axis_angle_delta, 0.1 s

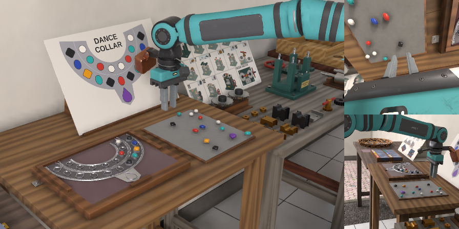R 824 14 893, 0 1 -100, 33 94 1, 25. Camera 255 1126 1450, 40 -81 -43, -89 -45 1

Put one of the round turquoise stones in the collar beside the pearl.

position: -0.3 -5.6 -2.0; rotation: -0.98 0.18 0.09 0.5
